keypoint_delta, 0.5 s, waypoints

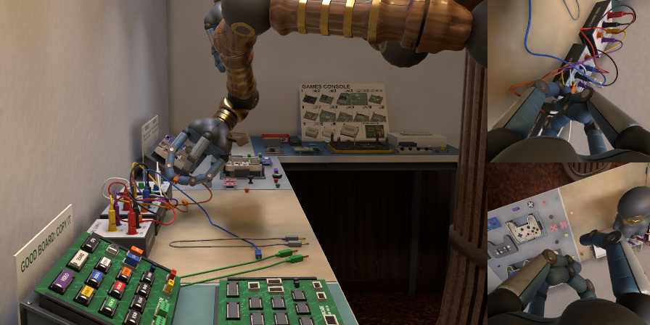R -44 15 1673, 7 99 -13, -87 0 -49, 0, tips 0 19 151, 42 0 179, 0 -25 107, -41 0 179. L -155 285 1329, -55 68 -49, 16 -50 -85, 0, tips 0 -20 151, 5 0 170, 0 24 107, -19 0 179. Base. Camera 383, 0 18 98, 100 0 0

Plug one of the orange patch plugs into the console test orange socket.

R500500500t500506491i500500500m500499505r500500500 L498464483512527526511520528t500494493i484500487m500502506r521500488 B500500500
